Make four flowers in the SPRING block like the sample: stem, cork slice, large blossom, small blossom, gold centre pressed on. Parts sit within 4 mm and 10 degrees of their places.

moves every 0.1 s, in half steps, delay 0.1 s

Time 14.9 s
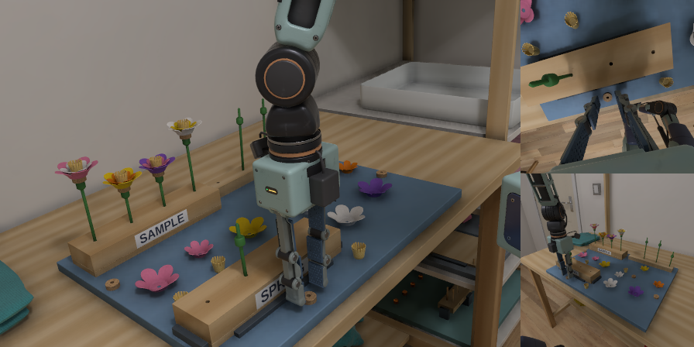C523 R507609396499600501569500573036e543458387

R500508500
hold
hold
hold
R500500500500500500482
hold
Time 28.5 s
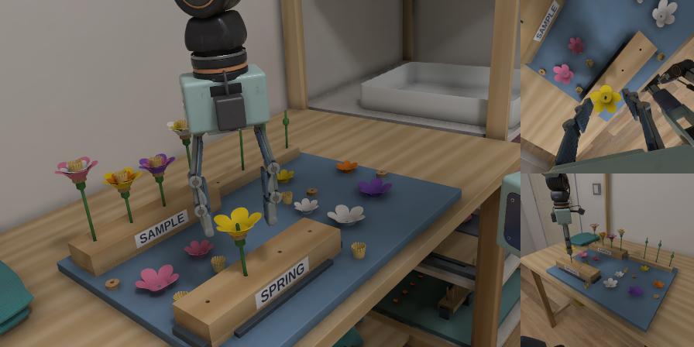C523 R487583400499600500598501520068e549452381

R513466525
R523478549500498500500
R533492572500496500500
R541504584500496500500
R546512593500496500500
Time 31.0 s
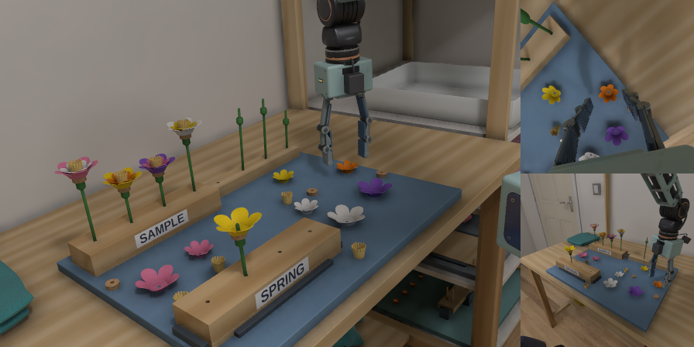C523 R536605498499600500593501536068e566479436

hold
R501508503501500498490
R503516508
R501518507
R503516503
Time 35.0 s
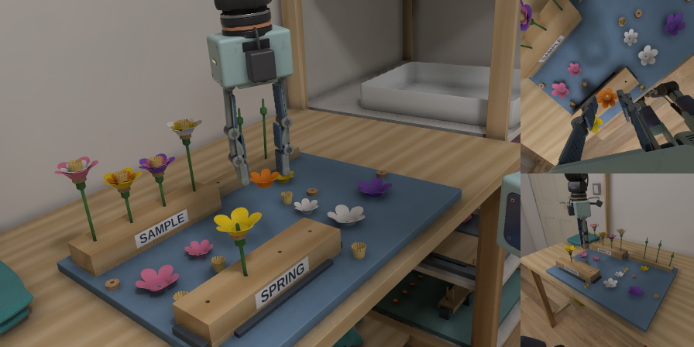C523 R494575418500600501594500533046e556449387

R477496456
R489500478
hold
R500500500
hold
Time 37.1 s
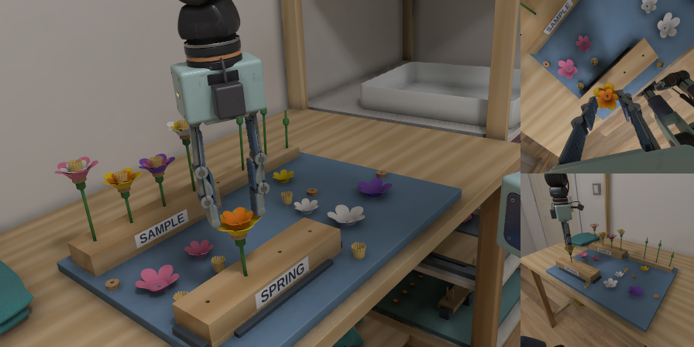C523 R486579400500600501595500532048e550451381

hold
hold
hold
R499484508500498500500
R494470519500496500500
R484474543500490500500
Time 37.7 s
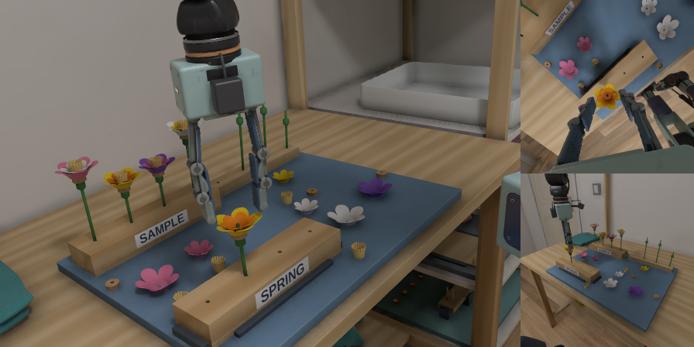C523 R485577401500600501594500533055e551451381

R471490566500482500500
R459512572500478500500
R453530563500478500500
R452542532499480502500
R453550498499480502500
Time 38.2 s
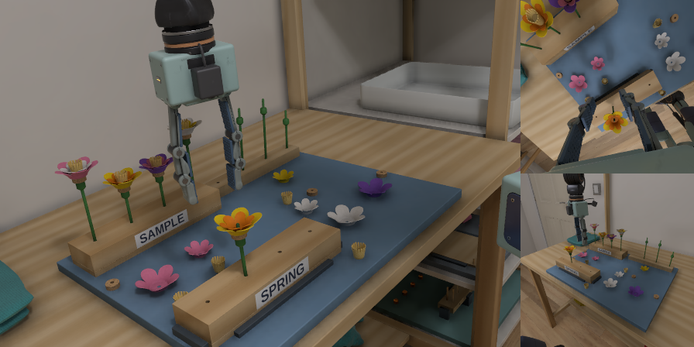C523 R476579417500600500587499549055e545457390

R458558461502478501500
R461566436502474501500
R469568429501474503500
R480564433499476502500
R488556450499480502500
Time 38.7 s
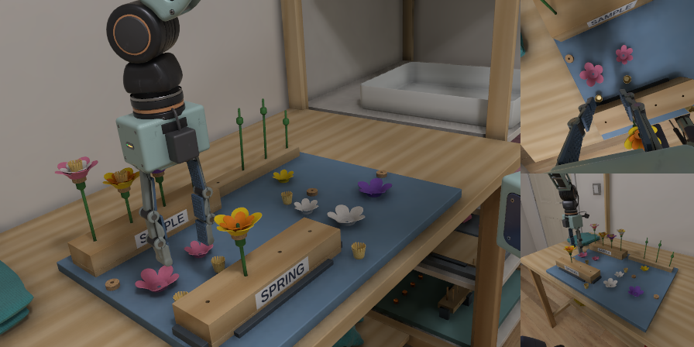C523 R466596404500600500574500567055e534469389

R492542473499486502500
R498524490
R499506497
R501500498500500500500
hold
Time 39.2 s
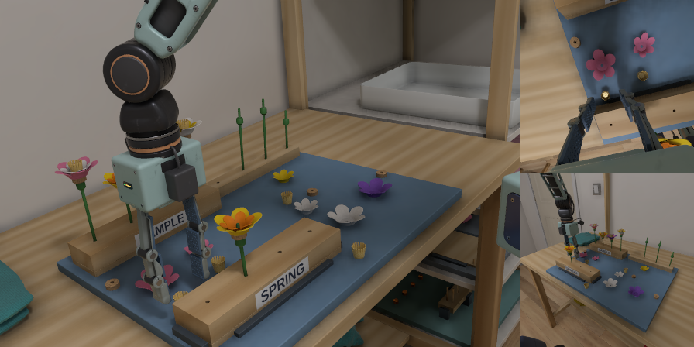C523 R465604399499600500568501573055e529473388

R500502500500500500481
R496510498
R493518497
R494518498
R498514499
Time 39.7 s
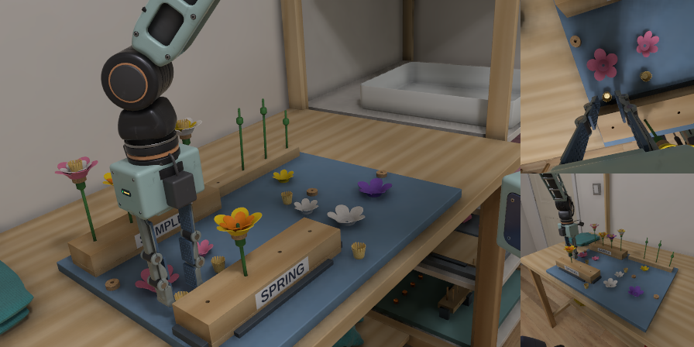C523 R464606398500600500568500573036e528475388

R500508500
hold
hold
R500500500500500500482
R500500500
hold
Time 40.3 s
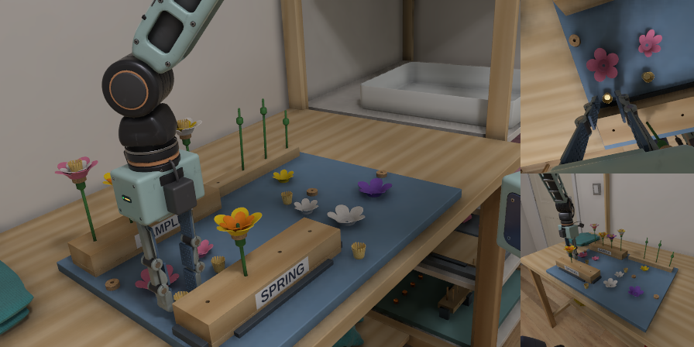C523 R464608398499600500568500573034e527476388

hold
hold
hold
R500496500
R500480500
R500458500
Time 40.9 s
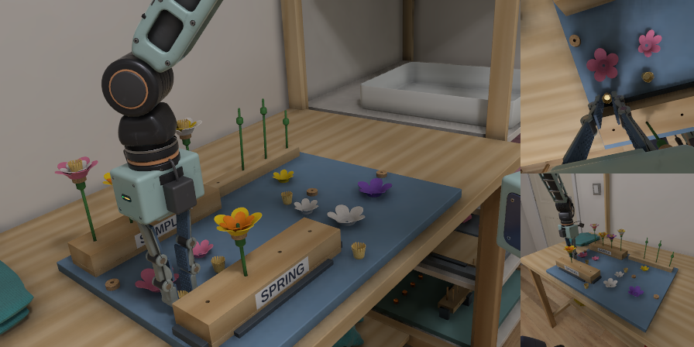C523 R464607398500600500568500573020e527476388

R503432499
R504414500
R509404499
R514402502
R523412501
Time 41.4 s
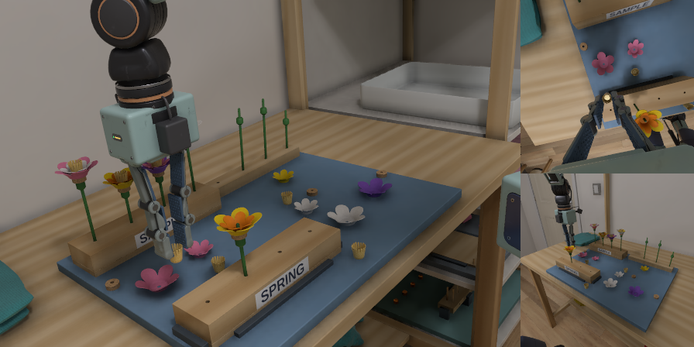C523 R465586398499600500568501573020e535465386

R533428503
R549458503
R557482504
R555496503
R542502502
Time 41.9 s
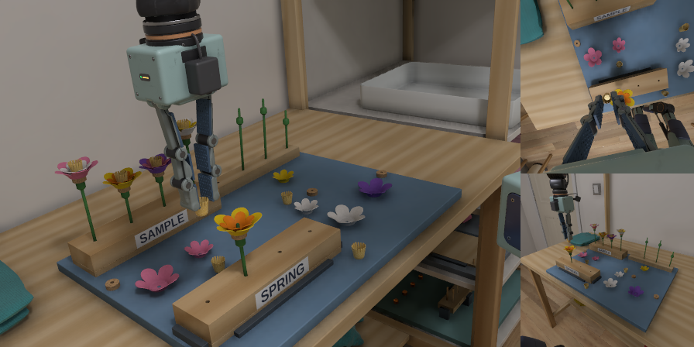C523 R477572399499600500568501573020e548453384

R525504502
hold
hold
R500500500500500500500
hold
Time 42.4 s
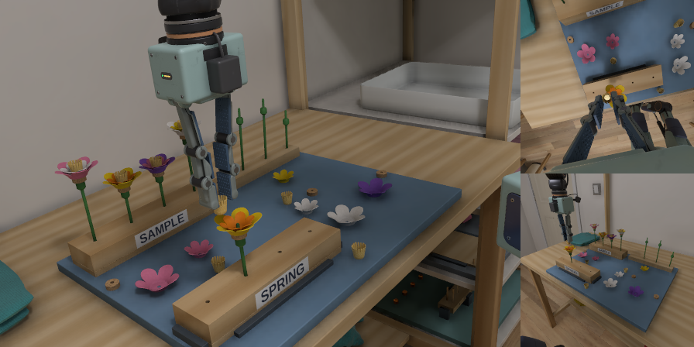C523 R481573399499600500568500573020e552451384

hold
R512506503
R524510504
R524514505
R516516504
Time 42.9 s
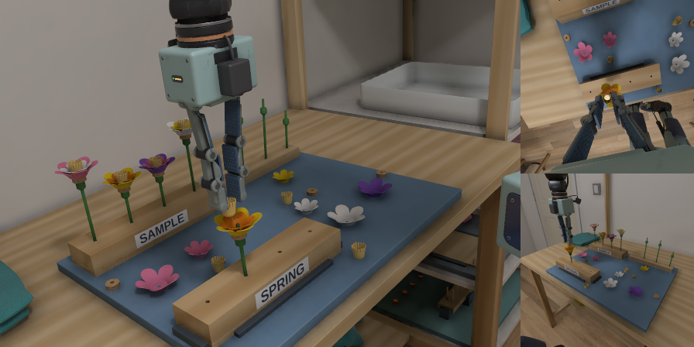C523 R484574400499600500568501573020e553450384

R508516501
R502512501500500500497
R500510500
R500510500
R500510500
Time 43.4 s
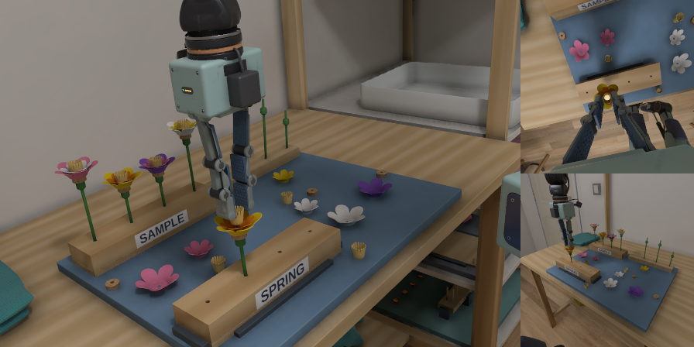C523 R486578400499600500568501573020e553450385

R500508500
R500506500
hold
hold
hold
R501502498500500500493
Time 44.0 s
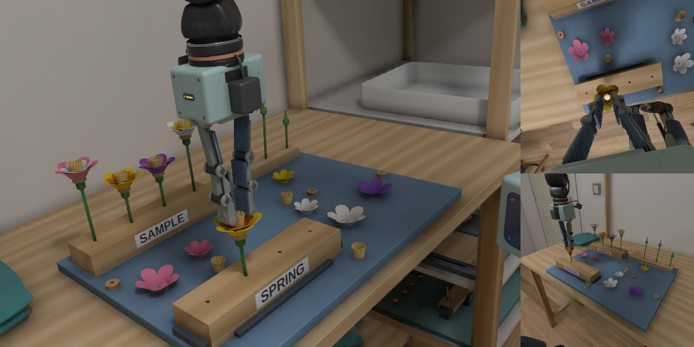C523 R486579400499600500568501573020e552451385

R503506499
R503510499
R500516500
R501518498
R503516499
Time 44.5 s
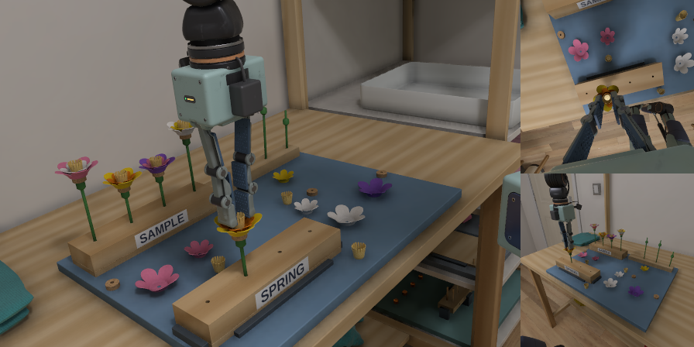C523 R486580400498600500568501573019e551451385

hold
hold
R502508501
R502502501
hold
R503502499
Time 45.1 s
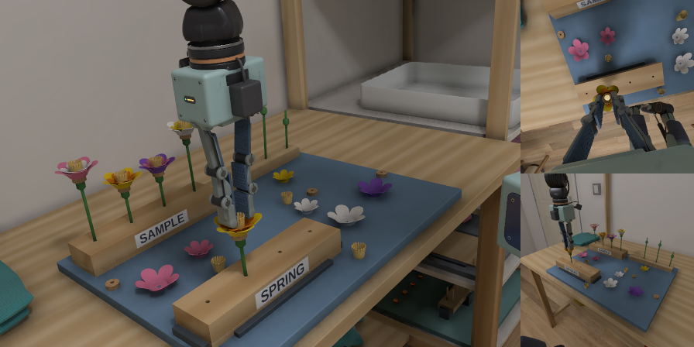C523 R486580400499600500568501573019e552451385

hold
hold
R501498498500500500508
R502496496
R502496496
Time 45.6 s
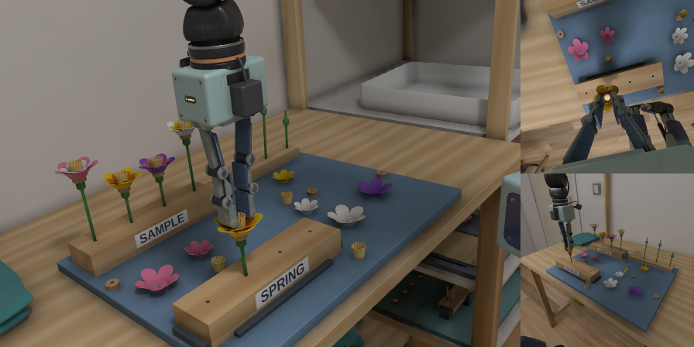C523 R486580400498600500568501573019e552451385

R502498494
R502500496
R501504498
hold
R500504500
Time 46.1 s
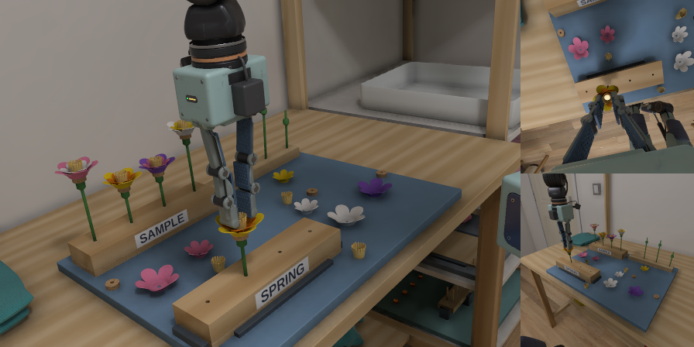C523 R487580399499600500568501573019e552451384

R499502502
hold
hold
hold
R500502500500500500510
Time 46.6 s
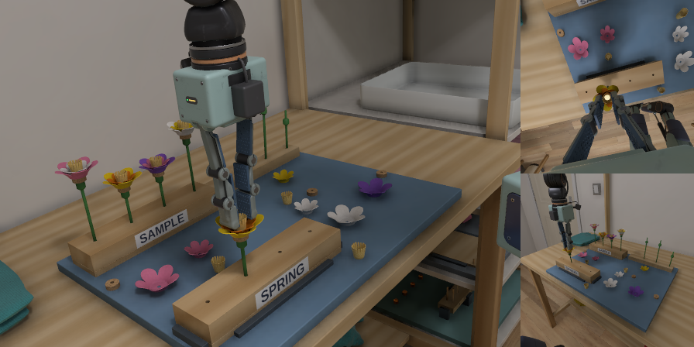C523 R487580399499600500568501573019e552451384

R500500500
R501496498
R501494498
hold
hold
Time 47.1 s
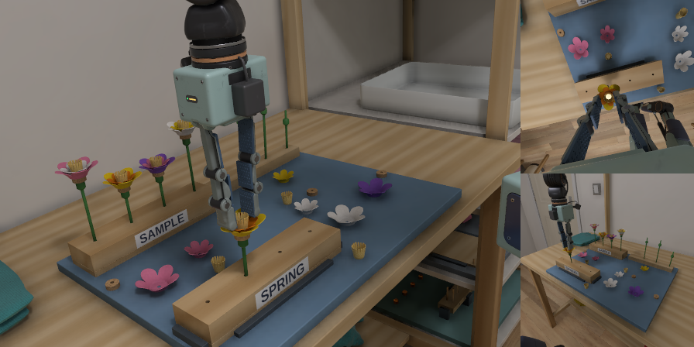C523 R487579399499600500568501573029e552451384

hold
R505488509500500500509
R511476522
R521474543501498503500
R528478563503496503500
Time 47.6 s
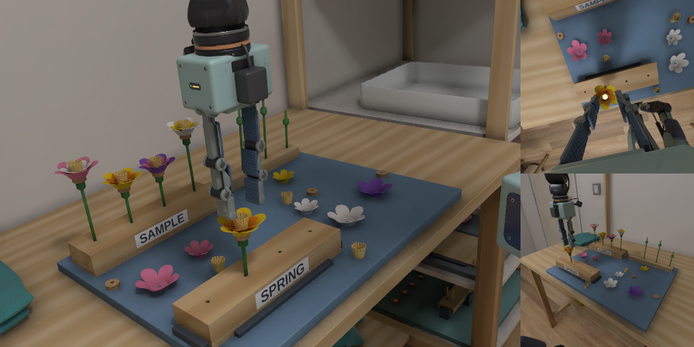C523 R488576402498600500568501573038e554449385

R533480583503494503500
R534482592503494503500
R534482596505494504500
R530484595505494504500
R528486596503496503500
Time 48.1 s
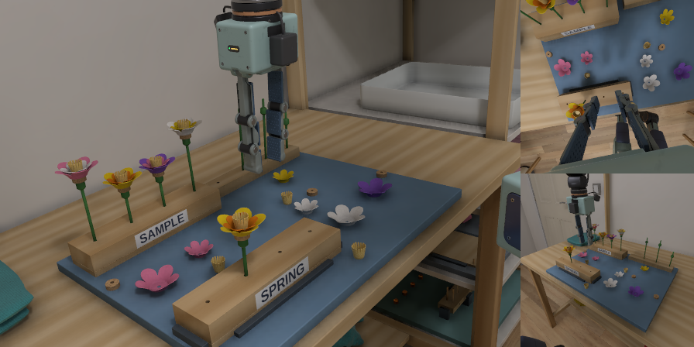C523 R497571425494600503564501577038e563446390

R526488599503496503500
R522488598505494504500
R520488599505494504500
R519490601505494504500
R517492600505494504500
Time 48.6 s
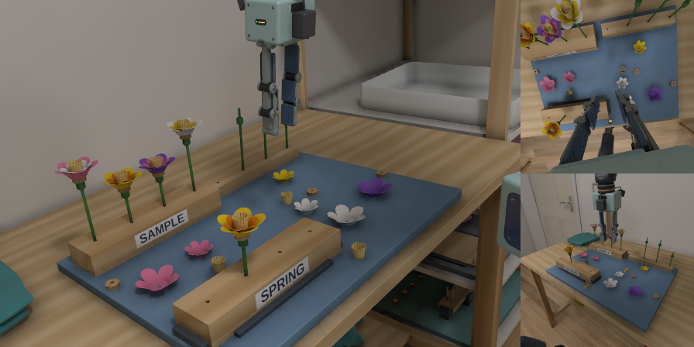C523 R504567452490599506560501580038e567448400

R513492599505496504500
R513494600505496504500
R511496600505494504500
R509498603504494506500
R506500602504494506500
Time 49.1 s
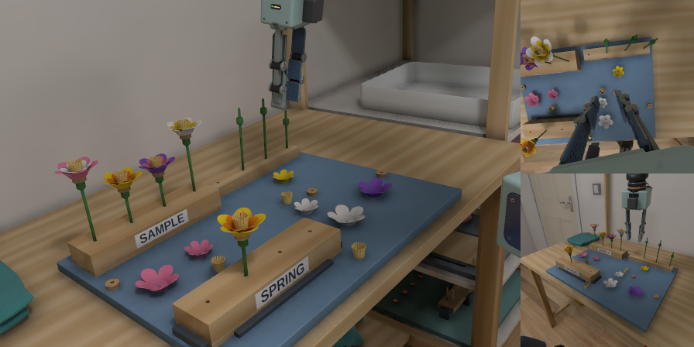C523 R508566480486599508556501583038e568454413

R504504601505494504500
R500508600505496504500
R497512601504496506500
R496520600504494506500
R496528598506494507500
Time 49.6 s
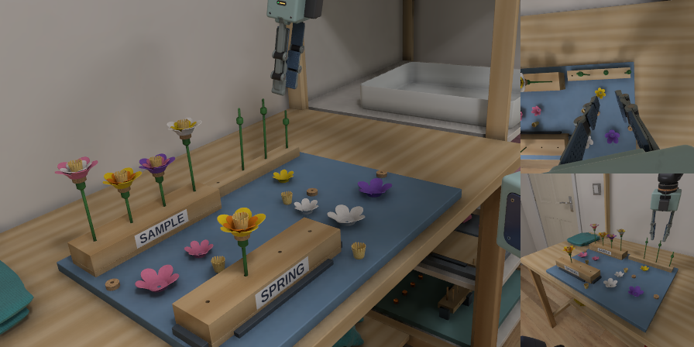C523 R509568508481598510551501586038e568469429

R493542586506496507500
R493550569505496504500
R494550545503496503500
R496540524503498503500
R498520510
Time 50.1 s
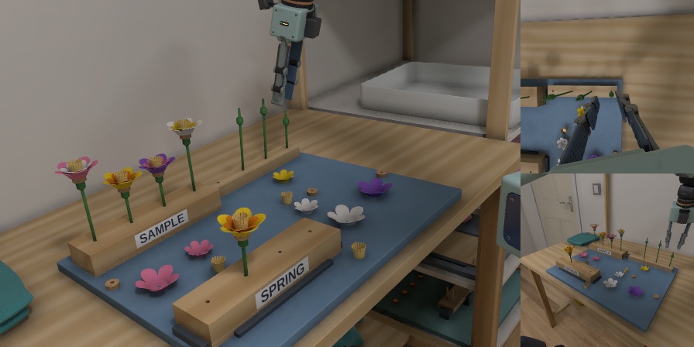C523 R508580526478597511547501588038e566491442

R498506504
hold
hold
R504518500502500501500
R506538500
